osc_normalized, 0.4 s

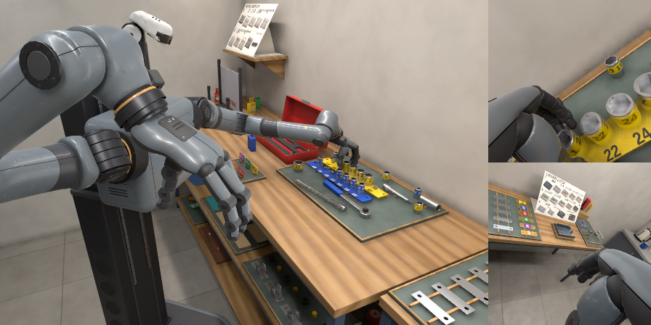R 423 -398 1199, 0 0 -100, 100 0 0, 96, tips 17 -13 122, 29 106 123, 6 107 125, -18 107 121. L 552 562 848, 1 1 -100, -66 -75 -2, 38, tips 16 -19 123, 26 -74 125, 6 -75 124, -13 -40 64. Base. Camera 621 -750 1453, -33 85 -42, 94 35 -2

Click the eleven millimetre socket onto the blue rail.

[0.000, 0.000, 0.000, 0.000, 0.000, 0.000, -1.00, 0.000, 0.000, 0.000, 0.000, 0.000, 0.000, 0.000, 0.000, 0.000, 0.000, 0.000, 0.000, 0.001, 0.007, 0.101, 0.000, 0.000, 0.000, 0.22, 0.000, 0.000, 0.000, 0.000, 0.000, 0.000, 0.000, 0.000, 0.000, 0.001, 0.002, 0.007, 0.000, 0.000, 0.000]
